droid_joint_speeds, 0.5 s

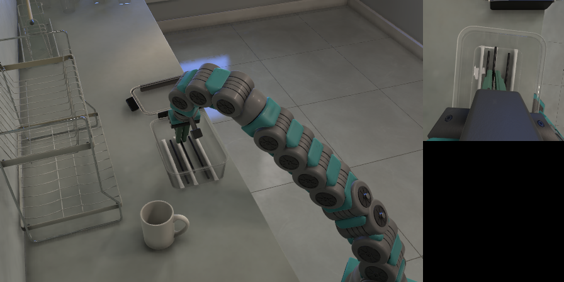R joints 4 14 -6 2 -7 39 46, 695 -3 831, 26 -24 -94, -70 -72 -1, 6. Torso joints 202. Camera 148 897 1699, 34 -69 -64, -90 -44 0

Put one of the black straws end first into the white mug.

[0.05, -0.11, -0.16, 0.05, -0.14, -0.12, 0.07, 0.90, 0.000]
